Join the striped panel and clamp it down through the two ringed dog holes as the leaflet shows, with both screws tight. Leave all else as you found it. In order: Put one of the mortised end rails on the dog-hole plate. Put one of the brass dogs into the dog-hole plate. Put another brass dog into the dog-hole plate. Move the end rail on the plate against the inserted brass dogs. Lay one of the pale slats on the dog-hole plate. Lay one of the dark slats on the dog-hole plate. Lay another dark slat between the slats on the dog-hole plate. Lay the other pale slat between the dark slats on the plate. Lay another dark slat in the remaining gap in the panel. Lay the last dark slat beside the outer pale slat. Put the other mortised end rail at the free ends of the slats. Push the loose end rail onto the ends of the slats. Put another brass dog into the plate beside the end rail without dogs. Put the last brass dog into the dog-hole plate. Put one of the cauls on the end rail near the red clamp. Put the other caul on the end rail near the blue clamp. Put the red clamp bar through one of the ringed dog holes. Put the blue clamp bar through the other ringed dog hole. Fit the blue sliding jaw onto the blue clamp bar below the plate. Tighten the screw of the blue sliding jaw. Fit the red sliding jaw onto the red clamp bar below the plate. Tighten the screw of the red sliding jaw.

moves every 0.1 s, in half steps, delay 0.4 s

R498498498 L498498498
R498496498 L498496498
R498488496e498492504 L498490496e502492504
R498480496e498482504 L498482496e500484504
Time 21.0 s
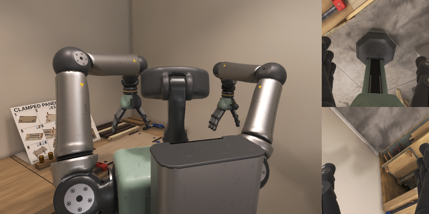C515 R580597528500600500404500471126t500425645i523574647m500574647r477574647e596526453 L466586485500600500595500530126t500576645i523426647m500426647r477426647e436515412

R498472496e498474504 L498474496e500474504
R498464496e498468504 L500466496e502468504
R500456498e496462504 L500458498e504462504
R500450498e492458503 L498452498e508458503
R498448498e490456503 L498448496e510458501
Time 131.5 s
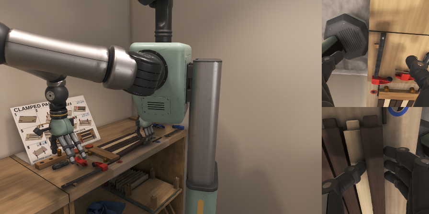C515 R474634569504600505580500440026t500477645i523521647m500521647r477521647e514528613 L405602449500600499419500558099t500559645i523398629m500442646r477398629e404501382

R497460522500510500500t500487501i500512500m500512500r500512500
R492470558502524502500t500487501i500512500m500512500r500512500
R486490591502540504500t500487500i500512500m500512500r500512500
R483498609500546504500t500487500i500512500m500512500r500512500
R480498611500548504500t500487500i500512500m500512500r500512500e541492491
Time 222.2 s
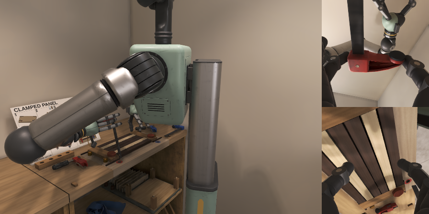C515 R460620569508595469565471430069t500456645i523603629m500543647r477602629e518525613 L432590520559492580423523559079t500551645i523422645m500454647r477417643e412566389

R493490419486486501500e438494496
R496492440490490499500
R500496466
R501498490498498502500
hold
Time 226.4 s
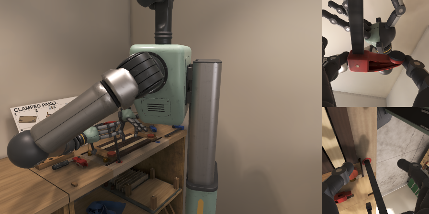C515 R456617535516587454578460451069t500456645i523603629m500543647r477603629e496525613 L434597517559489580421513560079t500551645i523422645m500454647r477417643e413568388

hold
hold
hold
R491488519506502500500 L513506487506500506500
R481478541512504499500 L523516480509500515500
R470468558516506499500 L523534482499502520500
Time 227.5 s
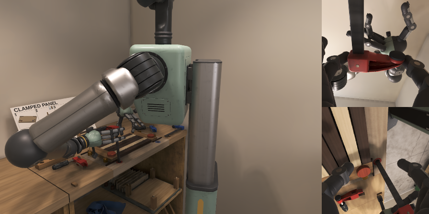C515 R450611548515592463575465444069t500456645i523603629m500543647r477603629e498522613 L438605514561499579421502561079t500551645i523422645m500454647r477417643e412566387

R491486521 L508552501452500535500
L508550503456500535500
R502498498502500500500 L504542500466502528500
L502534500477502516500
L500526498485500509500
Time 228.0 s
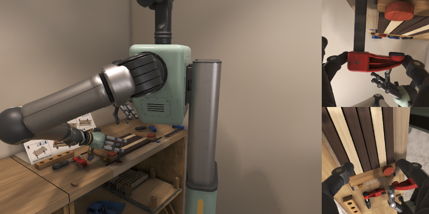C515 R443604563513596475572473436069t500456645i523603629m500543647r477603629e497519613 L439621514553551568421502561079t500551645i523422645m500454647r477417643e403552396

L502516496
L502506496498500502500
hold
hold
hold
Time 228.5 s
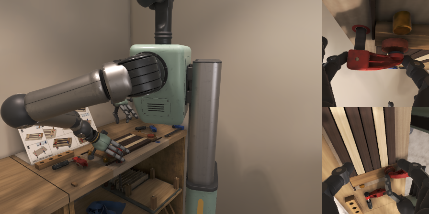C515 R443604563513596476572474436069t500456645i523603629m500543647r477603629e496519613 L440630515545570555421502561079t500551645i523422645m500454647r477417643e401548406

hold
L502502498500500500500t500484499m500523497r500501500
L502502500t500500499m500500501r500501500
Lt500501500m500499500r500499500
L502500498r500499500
Lt500501501m500501500
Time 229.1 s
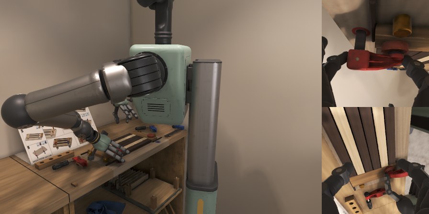C515 R443604563513596476572474436069t500456645i523603629m500543647r477603629e496519613 L440631515544570556421501561079t500551645i523422645m500454647r477418644e401548406

Lt500501501m500501500
L500498498t500505501i500498499m500497500r500499499
L500492496t500509500i500487493m500491500r500490494
L497468492i500484491m500489500r500485490e492474493
R500496494e492488497 L489444485500498500500i500485491m500494499r500486490
R493480480508502501500e472472494 L462442471496486502500i500489492r500491493
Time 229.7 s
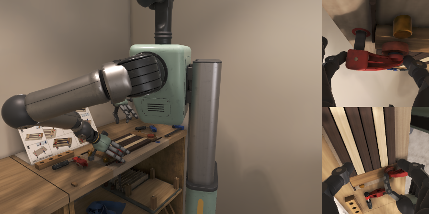C515 R443604563513596476572474436069t500456645i523603629m500543647r477603629e496519613 L440631515544571555421502561086t500553645i523422645m500450647r477417644e401548406

R485460459516504499500e443456486 L431454455494472502500t500500499i500492493m500501500r500493494
R474444438522508499500e416428470 L410470444494464502500i500496496r500493494
R469432426526510500500e399398451 L400484439492460501500t500498499i500496496r500496496
R467426424528510500500e395378427 L400488441492458501500t500498500i500498498r500496496
R467426426528510498500e396376403 L402488443490458503500r500498498
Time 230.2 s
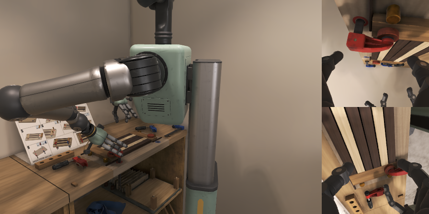C515 R441600559513597481571477434069t500456645i523603629m500543647r477603629e491513611 L431620509537573558415502552103t500562645i523403634m500441646r477402633e400539397

R467426426528510498500e409384386 L403490445490460503500
R465426423528510500500e425388369 L401488447492460503500i500496497
R465426423528510500500e442396356 L401490445492458503500
R463426421528510500500e460406343 L402490443490458501500i500495496
R463426423528510500500e477418334 L403488445490460501500i500496496
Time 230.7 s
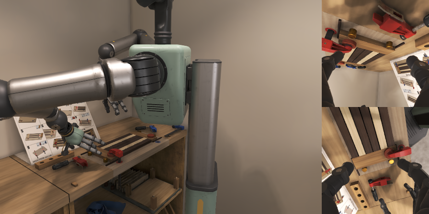C515 R432582541513599503565494424069t500456645i523603629m500543647r477603629e468488596 L405616495515578561402504519100t500560645i523405635m500442647r477397629e403534382

R463426423528510500500e492432327 L409488452490462503500i500496496
R465430427528510500500e506448324 L424490461492468503500
R468434434526508502500e513468331 L446494470494476502500i500497498
R476446444522506501500e520486357 L473496486498486502500
R483460459516504501500e522496383 Li500496496
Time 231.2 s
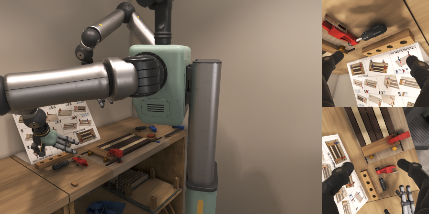C515 R421561520515595528558515420069t500456645i523603629m500543647r477603629e455460555 L376614480490583555402502480100t500560645i523401632m500442647r477397629e406530373

R491478483508502501500e512500435 Li500498498
Re501502478
hold
hold
hold
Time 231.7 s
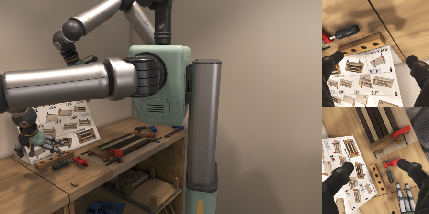C515 R414547504518587546552531421069t500456645i523603629m500543647r477603629e460451512 L366613474481584551406500465100t500560645i523398630m500442647r477397629e406528372

hold
R506500500
R508500503
hold
hold
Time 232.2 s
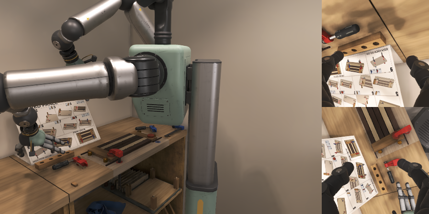C515 R413547504518587546553531421069t500456645i523603629m500543647r477603629e460451512 L366613475481584551406500465100t500560645i523398629m500442647r477397629e406528372

hold
hold
B499499498
B496497491
B492494481
L506496506 B488491471
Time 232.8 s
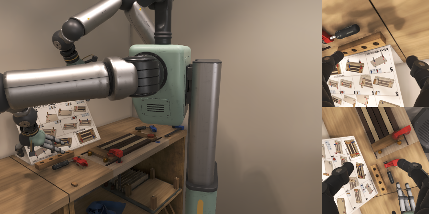C515 R414547504518587546553531421069t500456645i523603629m500543647r477603629e460451512 L366613475481584551406500465100t500560645i523398629m500442647r477397629e406528372

B484487462
B480484453
B477482445
B474481438
B472480432
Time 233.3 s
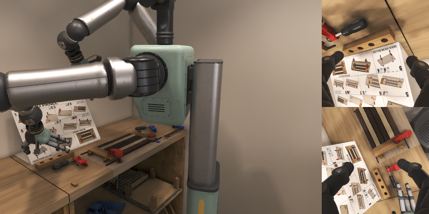C515 R419547511520587545548531418069t500456645i523603629m500543647r477603629e466451517 L370613484484584552405500470100t500560645i523398629m500442647r477397629e405528380

B469478427
B468477424
B466476422
B466476421
B467477422
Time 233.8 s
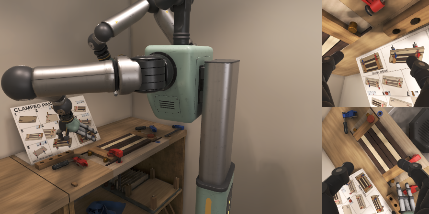C515 R447547537529587539529531410069t500456645i523603629m500543647r477603629e494451532 L393613521495584554400500492100t500560645i523398629m500442647r477397629e404528412

B468477424
B468478426
B470479430
B473480436
B476482442
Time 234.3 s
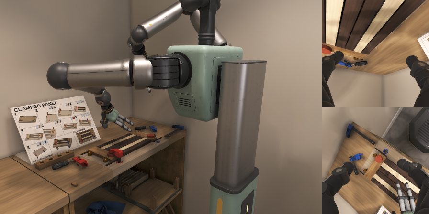C515 R498547562540587528498531405069t500456645i523603629m500543647r477603629e544451542 L441613565513584552403500524100t500560645i523398629m500442647r477397629e418528461

B479484449
B483487457
B487489467
B490492476
B494496486
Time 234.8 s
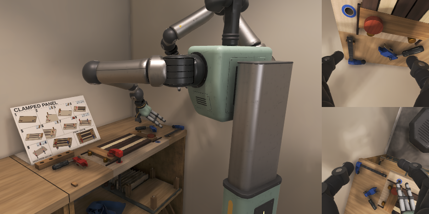C515 R536547569546587518477531408069t500456645i523603629m500543647r477603629e573451540 L482613584524584548411500546100t500560645i523398629m500442647r477397629e433528486

hold
hold
hold
hold
hold
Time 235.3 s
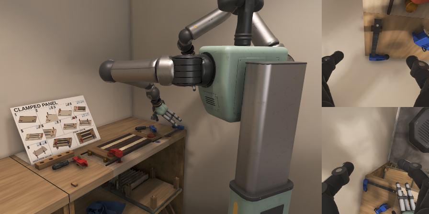C515 R557547569547587512466531411069t500456645i523603629m500543647r477603629e589451536 L505613591530584545417500556100t500560645i523398629m500442647r477397629e444528499

L517502521
L529510548498500502500
L537516571
L544520587498498502500
L548522591498498502500
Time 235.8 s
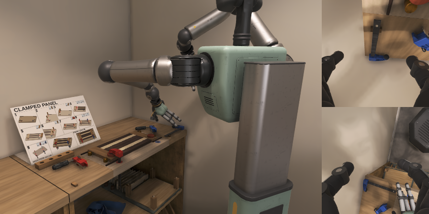C515 R555547569548587512466531411069t500456645i523603629m500543647r477603629e589451536 L503613591530584545417500556100t500560645i523398629m500442647r477397629e444528499

L550520592498498504500
L550520590498498504500
L546518583498498502500
L537514569498498502500
L527510550
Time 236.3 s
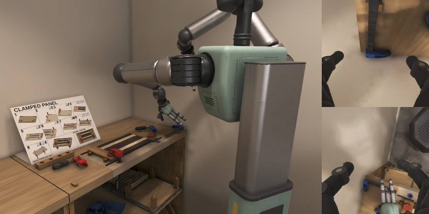C515 R556547570548587512466531411069t500456645i523603629m500543647r477603629e589451536 L515619614529586543417500555100t500560645i523398629m500442647r477397629e463533523

L512506525
L504500506
hold
hold
L507520509498500502500
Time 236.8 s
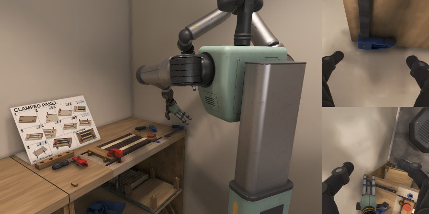C515 R556547569547587512466531411069t500456645i523603629m500543647r477603629e589451536 L525623632527587541416500555100t500560645i523398629m500442647r477397629e482536535

L513544521494502504500
L515550521492502503500
L513544515494500504500
L508536507498500504500
L504530500
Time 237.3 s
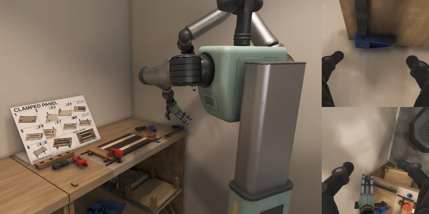C515 R556547569548587513466531411069t500456645i523603629m500543647r477603629e589451536 L525627634526588540416500555100t500560645i523398629m500442647r477397629e490538538

L500514498500498502500
L500504494
hold
L500498496
hold
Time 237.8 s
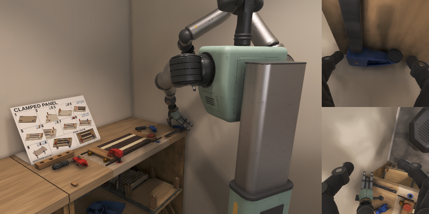C515 R556547569547587512466531411069t500456645i523603629m500543647r477603629e589451536 L527638638524590536417500555100t500560645i523398629m500442647r477397629e505544541

hold
hold
hold
L500496494
hold
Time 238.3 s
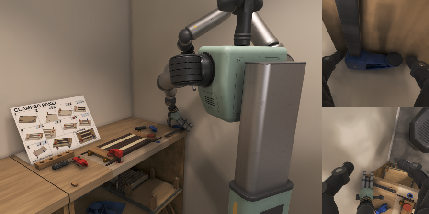C515 R556547569547587512466531411069t500456645i523603629m500543647r477603629e589451536 L527638638524590536416500555100t500560645i523398629m500442647r477397629e506544541

L500496494
hold
hold
hold
Lt500497500m500503500
Lt500493500m500506500
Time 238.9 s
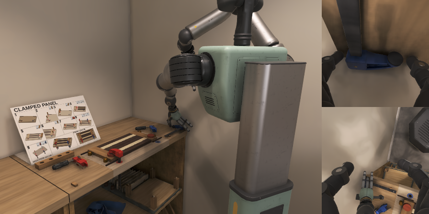C515 R556547569547587512466531411069t500456645i523603629m500543647r477603629e589451536 L527638638524590536416500555100t500560645i523398629m500442647r477397629e505544541

Lt500490500m500509500
Lt500490500m500511500
Lt500492500m500512500
Lt500503500m500501500
Lt500495501i500503502m500517500r500503503
Lt500482500i500506505m500533496r500506505
Lt500473498i500506505m500542491r500506505
Lt500472498i500506505r500506505
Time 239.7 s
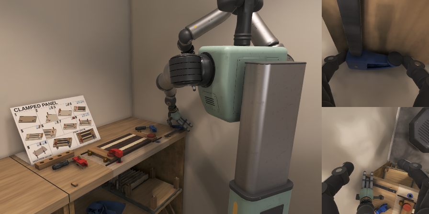C515 R556547569547587512466531411069t500456645i523603629m500543647r477603629e589451536 L527638638524590536416500555084t500551645i523398629m500450647r477397629e505544541

L500492494t500467496i500506505m500543489r500506505
L501478492t500468496i500507505r500506505
L497460490i500507504r500507505
L495442486502500498500i500507504
L489428479506502496500i500507504e423456485
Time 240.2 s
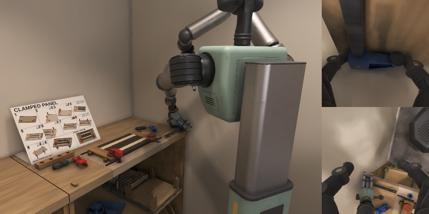C515 R556547569547587512466531411069t500456645i523603629m500543647r477603629e589451536 L527638638524590536416500555081t500552645i523405635m500454647r477404635e505544541

L486426473511502493500i500507504r500502501
L482428469517500487500
L480432465525500482500i500505502r500502501
L477436460532500478500r500503502
L475440456536502474500
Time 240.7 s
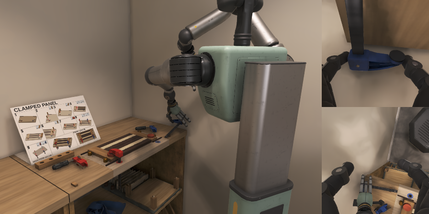C515 R556547569547587512466531411069t500456645i523603629m500543647r477603629e589451536 L525623634526588540417499555079t500551645i523416642m500454647r477412640e485534537

L473446452540502473500i500501501r500503502
L471450448542500473500r500501500
L473450448538500474500e440530402
L475444456534500478500
L482444467527502482500t500470496m500544489r500503501
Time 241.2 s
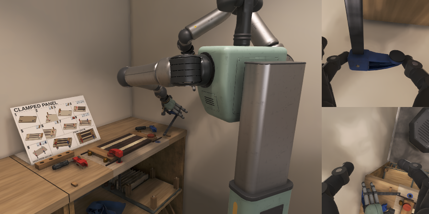C515 R556547569548587512466531411069t500456645i523603629m500543647r477603629e589451536 L518606624542564564416500555079t500551645i523421645m500454647r477415642e454538513

L488448475521502485500
L493462483513500491500r500504502
L499480492r500504502
L502492498502500500500
hold
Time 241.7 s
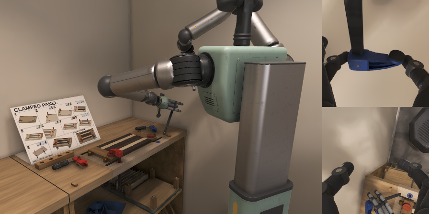C515 R556547569548587512466531411069t500456645i523603629m500543647r477603629e589451536 L511593614551536578417500555079t500551645i523422645m500454647r477417643e444543493

hold
hold
hold
L506500500
hold
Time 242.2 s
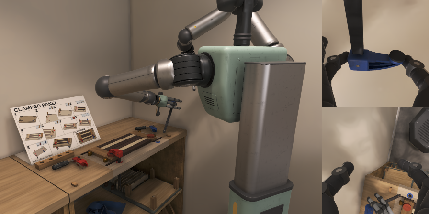C515 R556547569548587512466531411069t500456645i523603629m500543647r477603629e589451536 L511589613552531579416500555079t500551645i523422645m500454647r477422645e442544489

hold
hold
hold
R487520507496486504500 L483490481507494492500
R471544520489472509500 L464484464513488487500
R456564529485462513500e492534558 L453482453517484483500
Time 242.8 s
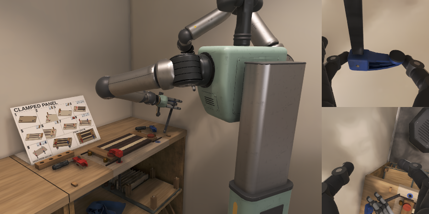C515 R556547569548587512466531411069t500456645i523603629m500543647r477603629e589451536 L511590613552531579416500555079t500551645i523422645m500454647r477422645e442544490

R446576534481452517500e491546572 L449478448521482481500
R441582540479448519500e495558580 L447482446521480481500
R443584542481446519500e493560574 L449484446521480479500
R443584540481446519500e493568570 L452490445523480480500
R441584540479446521500e492572566 L450498440523480480500
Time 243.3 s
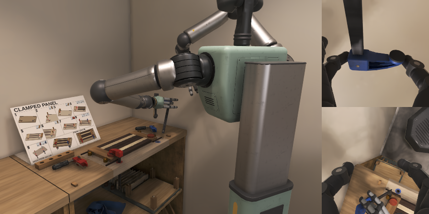C515 R547558575538591514486521403069t500456645i523603629m500543647r477603629e588455543 L502586605547518587412504547079t500551645i523422645m500454647r477422645e440547479

R439584542479446521500e490580561 L452510441521480479500
R439582542481446519500e488588557 L456514443521482481500
R441582542483448519500e485594549 L463516449519484483500
R443578540483450519500e481598539 L471514460515486487500
R456562531485460515500e480586525 L486506477509492493500
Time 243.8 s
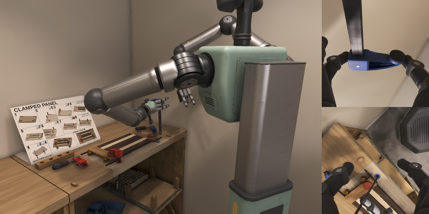C515 R528584588513599507538502408069t500456645i523603629m500543647r477603629e585477566 L485585588528489595405514529079t500551645i523422645m500454647r477422645e439554460

R468544522489470511500e483566513
R483522511495484508500
hold
hold
R504498498500500500500
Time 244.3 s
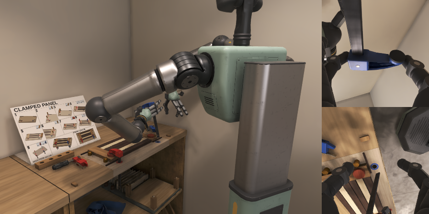C515 R515602597499600495570497429069t500456645i523603629m500543647r477603629e582496574 L478588580517477596405521522079t500551645i523422645m500454647r477422645e441559456

hold
hold
R504498498
hold
hold
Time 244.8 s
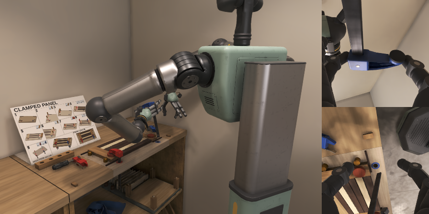C515 R513604598498600494573497432069t500456645i523603629m500543647r477603629e580501575 L478588580517477596405521522079t500551645i523422645m500454647r477422645e442560456

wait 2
L498524498508496497500
L496548496514494495500
L500542496510496497500
L502518498504498500500
L504508498
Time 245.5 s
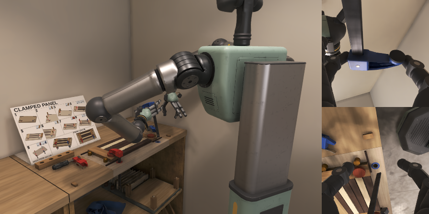C515 R513604598498600494573497432069t500456645i523603629m500543647r477603629e580501575 L478588580517476596405521522079t500551645i523422645m500454647r477422645e443562457

L504506498e503504512
hold
hold
hold
L504498498
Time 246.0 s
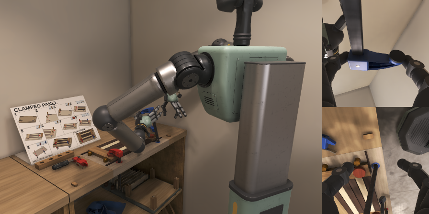C515 R513604598498600494573497432069t500456645i523603629m500543647r477603629e580501575 L477596579514470594404521521079t500551645i523422645m500454647r477422645e447569459

hold
hold
L502500498
hold
L504500498
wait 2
L504496498
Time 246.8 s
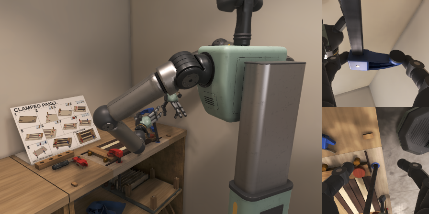C515 R513604598498600494573497432069t500456645i523603629m500543647r477603629e580501575 L477597579514470594404521521079t500551645i523422645m500454647r477422645e447569460

L502494498
L498496498
L494498500
L494498500
L494498502
hold
L504496498502500502500
